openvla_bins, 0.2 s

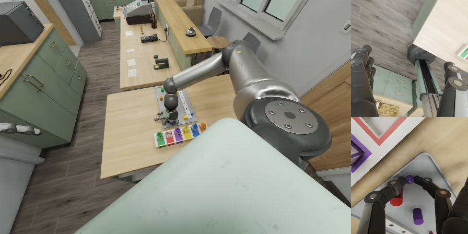R -33 36 796, -5 53 85, -94 -31 15, 12, tips 0 -16 145, 23 103 129, 0 14 148, -23 103 129. L -481 83 328, 0 54 84, 79 -52 34, 126, tips 0 76 145, 23 -74 147, 0 -74 147, -23 -74 147. Base. Head -38 57. Camera 1574, 0 -54 -84

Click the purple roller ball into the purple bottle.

128 126 125 128 128 128 0 128 146 118 128 124 131 128 101 110 128 123 132 128 128 128 128 128 128 255 128 128 128 128 128 128 128 128 128 128 128 128 128 128 128 128 128
